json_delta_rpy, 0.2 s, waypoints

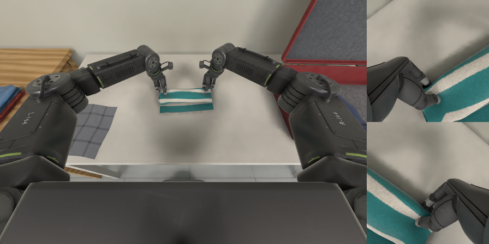R 596 -111 789, -45 15 -88, 89 6 -45, 9, tips 13 16 105, 21 37 104, 2 39 106, -11 39 103, -23 40 92. L 583 92 790, -43 -20 -88, -89 -5 45, 9, tips 14 -17 105, 16 -40 104, 5 -39 106, -11 -39 103, -24 -40 92. Base. Head 0 60. Camera 121 0 1285, 50 0 -87, 0 -100 0

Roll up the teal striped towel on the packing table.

{"right": {"position": {"x": 22.0, "y": 1.8, "z": 7.3}, "rotation": {"roll": 0.0, "pitch": -3.5, "yaw": 0.0}, "grip": 0.00, "thumb": {"thumb_x": 2.0, "thumb_y": 27.4, "thumb_z": -7.3}, "index": {"index_x": -4.3, "index_y": -7.1, "index_z": -3.4}, "middle": {"middle_x": 1.7, "middle_y": -6.5, "middle_z": -3.5}, "ring": {"ring_x": 0.3, "ring_y": -0.5, "ring_z": -0.8}, "little": {"little_x": 0.3, "little_y": 0.1, "little_z": -0.1}}, "left": {"position": {"x": 21.9, "y": 0.5, "z": 7.3}, "rotation": {"roll": 0.3, "pitch": -3.2, "yaw": -0.1}, "grip": 0.00, "thumb": {"thumb_x": 1.2, "thumb_y": -24.9, "thumb_z": -7.0}, "index": {"index_x": 0.8, "index_y": 10.4, "index_z": -4.3}, "middle": {"middle_x": -0.5, "middle_y": 6.3, "middle_z": -3.7}, "ring": {"ring_x": 0.5, "ring_y": 0.3, "ring_z": -0.7}, "little": {"little_x": 0.1, "little_y": 0.0, "little_z": 0.0}}, "head": {"pan": -0.1, "tilt": 0.0}}
